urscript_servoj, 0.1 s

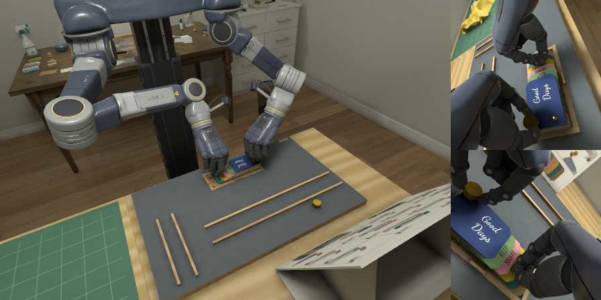R joints 14 77 -103 110 37 -89 91, 411 3 45, 0 -10 -99, 99 14 -1, 0, tips 15 41 124, 23 48 125, 6 49 125, -10 43 58, -22 40 53. L joints 55 51 -73 102 75 -81 -37, 434 123 66, 0 -1 -100, -27 96 -1, 8, tips 16 -30 124, 16 -61 126, 7 -45 69, -10 -41 62, -22 -41 56. Torso joints 530. Base. Camera 955 -198 571, -73 31 -61, 44 90 -6
servoj([0.2426, 1.3437, -1.7948, 1.9133, 0.6437, -1.5510, 1.5896]) # right
rq_move(255) # right
set_thumb([0.015, 0.041, 0.124]) # right
set_index([0.023, 0.048, 0.125]) # right
set_middle([0.006, 0.049, 0.125]) # right
set_ring([-0.010, 0.043, 0.058]) # right
set_little([-0.022, 0.040, 0.053]) # right
servoj([0.9533, 0.8864, -1.2820, 1.7864, 1.3161, -1.4072, -0.6455]) # left
rq_move(234) # left
set_thumb([0.016, -0.030, 0.124]) # left
set_index([0.016, -0.061, 0.126]) # left
set_middle([0.007, -0.045, 0.069]) # left
set_ring([-0.010, -0.041, 0.062]) # left
set_little([-0.022, -0.041, 0.056]) # left
set_torso([0.530])
set_base([0.000, 0.000, 0.0000])

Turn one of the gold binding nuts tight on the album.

servoj([0.2412, 1.3363, -1.8079, 1.9064, 0.6396, -1.5444, 1.5897]) # right
set_thumb([0.016, 0.047, 0.122]) # right
set_index([0.023, 0.048, 0.124]) # right
set_middle([0.006, 0.047, 0.124]) # right
set_ring([-0.010, 0.043, 0.057]) # right
set_little([-0.022, 0.041, 0.053]) # right
servoj([0.9516, 0.8875, -1.2814, 1.7836, 1.3168, -1.4074, -0.6463]) # left
rq_move(255) # left
set_thumb([0.013, -0.041, 0.121]) # left
set_index([0.018, -0.050, 0.123]) # left
set_little([-0.021, -0.041, 0.055]) # left
set_base([0.000, 0.000, 0.0001])
